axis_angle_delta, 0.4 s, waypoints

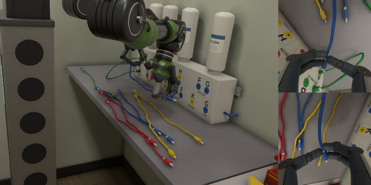R 334 -67 103, 30 3 -95, 89 35 30, 3, tips 0 -13 128, 12 4 130, -12 11 131. L 405 346 112, 15 7 -99, -83 55 -8, 3, tips 0 13 128, 12 -4 131, -12 -11 130. Base. Camera -191 -803 436, 46 82 -34, 89 -46 9

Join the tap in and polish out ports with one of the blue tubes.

right position: 2.3 -1.6 3.4; rotation: 0.03 -0.30 0.95 17.9; gripper: 0.0; thumb: 0.0 0.5 -0.2; index: 0.0 -0.5 -0.2; middle: 0.0 -0.5 -0.2
left position: 0.1 -4.3 2.6; rotation: -0.18 -0.44 -0.88 7.1; gripper: 0.0; thumb: 0.0 -0.5 -0.3; index: 0.0 0.5 -0.3; middle: 0.0 0.5 -0.2
base: 0.0 0.0 0.0
